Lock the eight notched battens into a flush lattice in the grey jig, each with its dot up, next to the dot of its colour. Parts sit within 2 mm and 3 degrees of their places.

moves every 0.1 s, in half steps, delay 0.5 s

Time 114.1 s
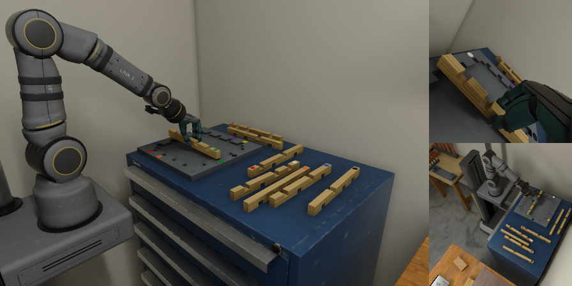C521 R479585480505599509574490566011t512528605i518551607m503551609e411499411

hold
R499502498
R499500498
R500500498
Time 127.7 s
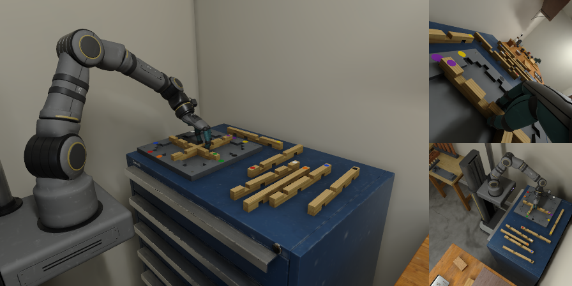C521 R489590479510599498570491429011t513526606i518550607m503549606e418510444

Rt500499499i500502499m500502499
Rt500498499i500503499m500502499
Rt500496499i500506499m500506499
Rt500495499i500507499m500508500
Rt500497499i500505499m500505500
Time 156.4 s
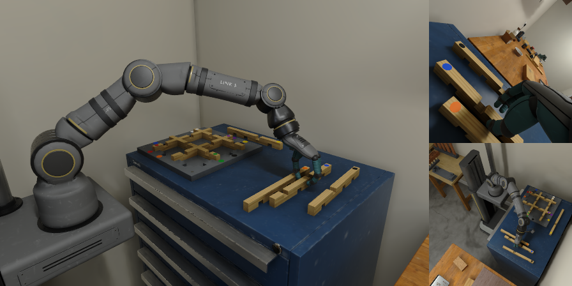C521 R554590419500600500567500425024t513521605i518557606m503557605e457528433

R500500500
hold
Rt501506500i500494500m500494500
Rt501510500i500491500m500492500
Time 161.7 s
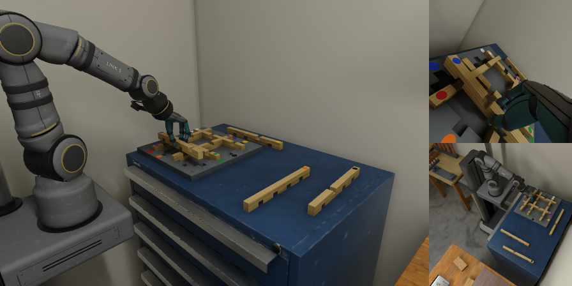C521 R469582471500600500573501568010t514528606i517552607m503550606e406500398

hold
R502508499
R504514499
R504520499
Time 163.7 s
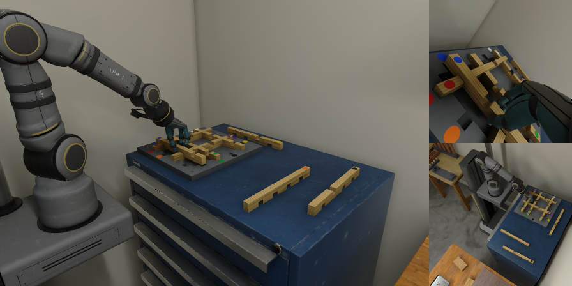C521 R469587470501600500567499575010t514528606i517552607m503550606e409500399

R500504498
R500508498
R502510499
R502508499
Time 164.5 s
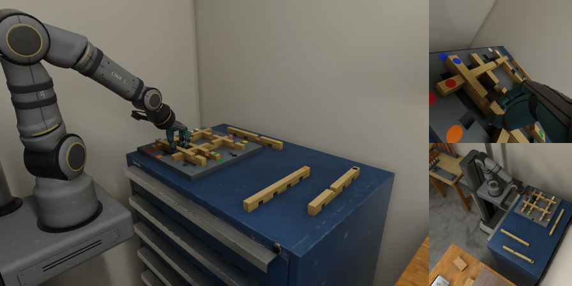C521 R469589470499600503567499575010t514528606i517552607m503550606e410500398

Rt498502499i500493498m500499499
Rt499501500i500498500
Rt500499500i500501500m500501500
Ri500502500m500501500
Rt500500499i500502499m500502500
Rt500499500i500503500m500502500
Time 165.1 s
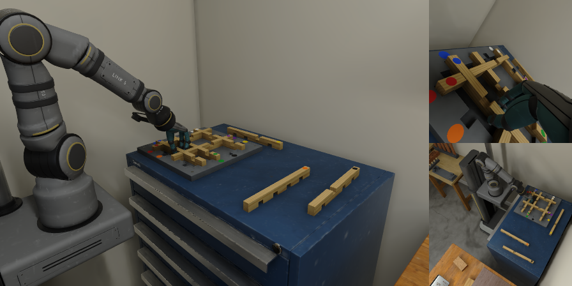C521 R469590470499600502567499575010t514528606i517552607m503550606e411500399

Rt500495499i500505499m500505499
Rt499492499i500507499m500508499
Rt499494499i500505499m500506499
Ri500502500m500503500
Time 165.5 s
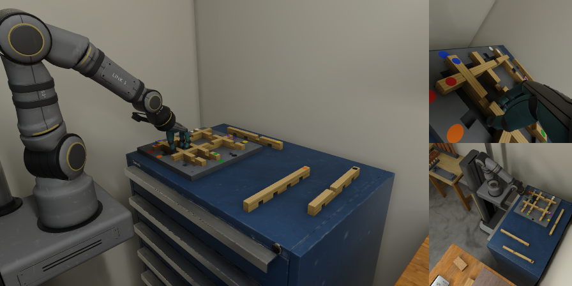C521 R469590470499600502567499575014t514526606i518553607m503552606e411500399

Rt499499500
Ri500499500
hold
R502496500
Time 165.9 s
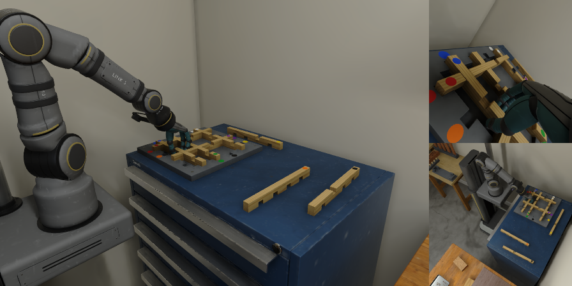C521 R469590470499600502567499575027t514520605i518560606m503559605e411500399

R502488500
R502470500
R503454503
R510446525
R520448552500502500500
R536460591
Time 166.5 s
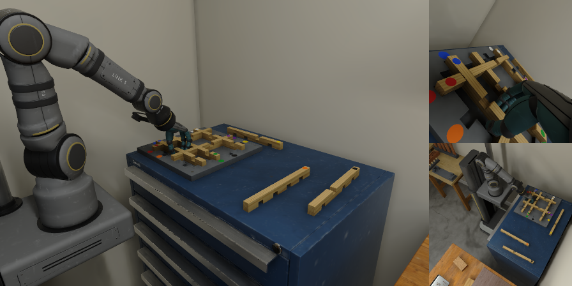C521 R469589470499600502567499575027t513520605i518559606m503559606e411500399

R550476617498504500500
R565490629498504500500
R578498628498506500500
R596500612500506498500
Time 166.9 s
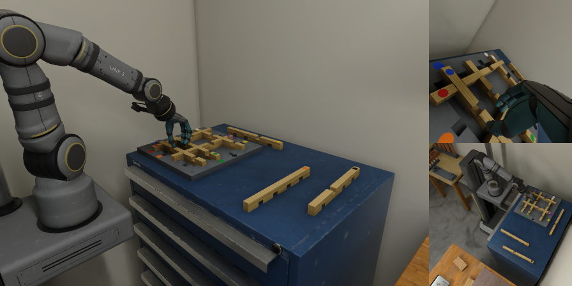C521 R470580474499600502567499574027t513519605i518559606m503559606e410500398

R614502591500506498500
R631502563500506498500
R643504537500506498500
R649508511
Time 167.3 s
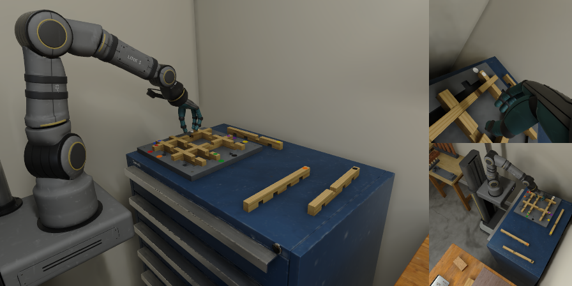C521 R479577493499600501568500573027t513519605i518559606m503559606e413499415

R648512493500504498500
R632518483500504498500
R610524479
R578528484502504499500
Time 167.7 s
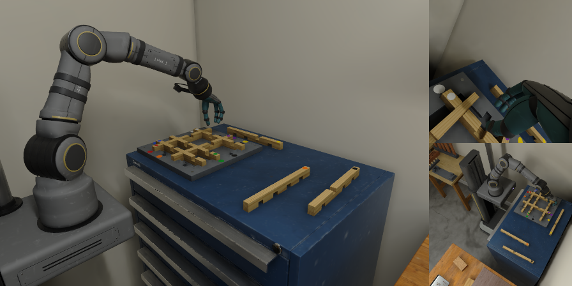C521 R499577509499600500571501570027t513519605i518559606m503559606e422508439

R548530487
R522520493
hold
hold
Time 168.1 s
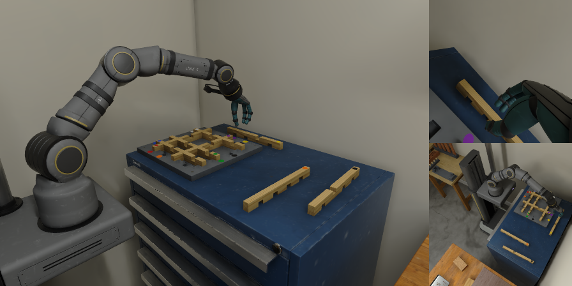C521 R523580508499600499573501569027t513519605i518559606m503559606e439521447

hold
hold
hold
hold
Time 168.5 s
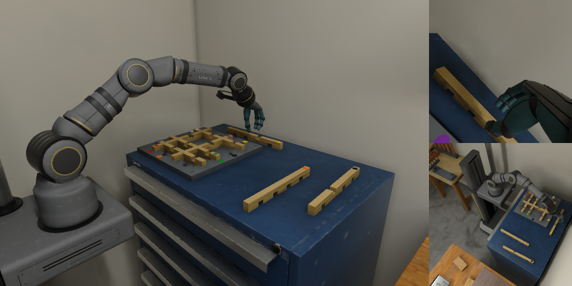C521 R532584507500600500574500568027t513519605i518559606m503559606e447528448

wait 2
R500512498
R500524498
R500536498
R500536500
R500530500
R500520498
R500510498
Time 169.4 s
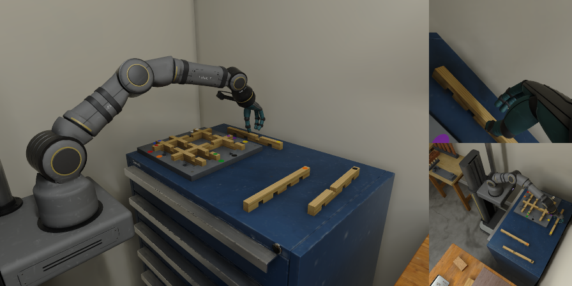C521 R532585506500600500574500568027t513519605i518559606m503559606e447528448

hold
hold
hold
Rt501507500i500494500m500494500
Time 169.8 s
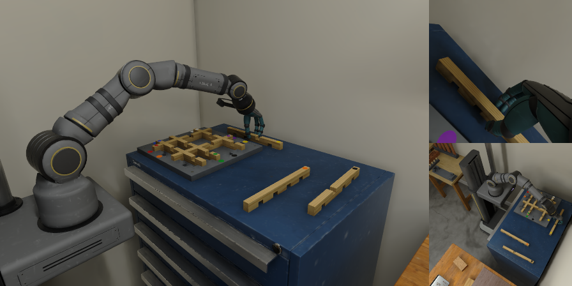C521 R532591506500600500574500568027t513519605i518559606m503559606e448530448

Rt501511500i500491500m500490500
Ri500491500
Ri500493500
Rt500507499i500493499m501495499
Rt500511497i500490497m501493497
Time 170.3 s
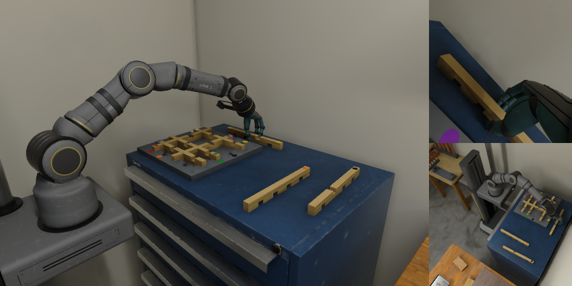C521 R532592506500600500574500568027t513519605i518559606m503559606e448530448

Rt500515496i500489497m501491496
Rt501519494m501490495
Rt500520493m500489495
Rt500522493i499491497
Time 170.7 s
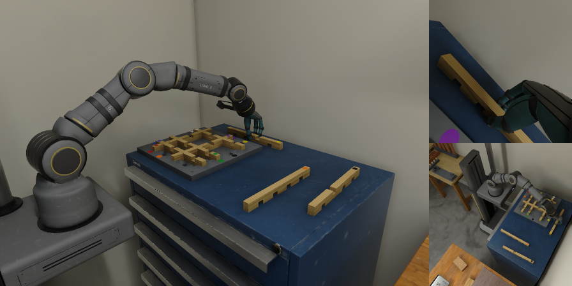C521 R532592506500600500574500568013t514526605i518552606m503552606e448530448

hold
hold
R500476498
R499452498500498500500
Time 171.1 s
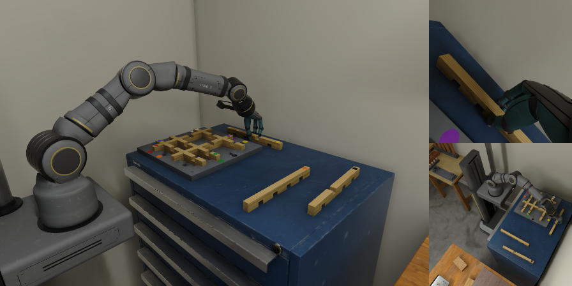C521 R532592506500600500574500568011t514526606i519550606m504550606e448530448

R489430487500484500500
R477428474500468500500e491462469
R462444454501448502500
R450464443501432504500
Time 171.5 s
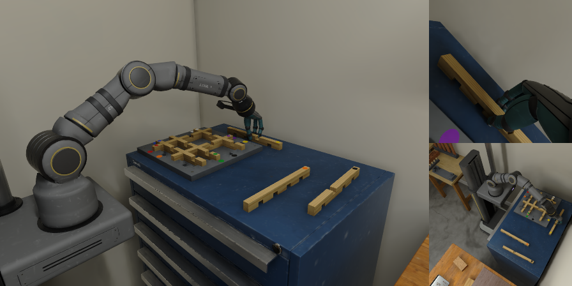C521 R532592506500600500574500568011t513527606i519550607m503550606e448530448

R442484434501422504500
R440494434501416504500
R438498434501416506500
R440500432501416506500
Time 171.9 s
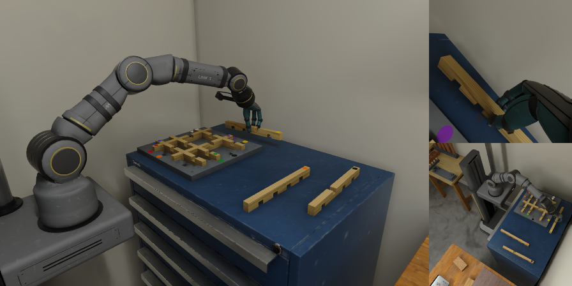C521 R530583504500600500568500574011t513527606i518550607m503550606e447525445

R440502432501418506500
R440502432499418506500
R439506436497420505500
R443508439497424505500
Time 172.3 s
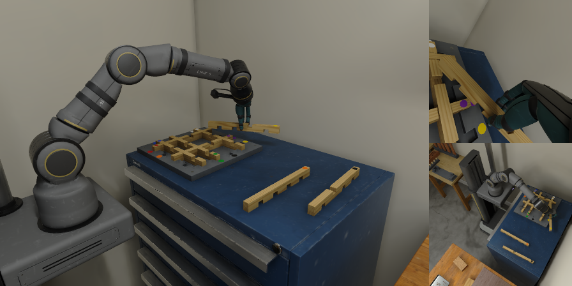C521 R520578494498600500529500596011t513527606i518550607m503550606e447518434

R451512447497434505500
R461514456497446503500
R474518471497464503500
R484518482500478502500
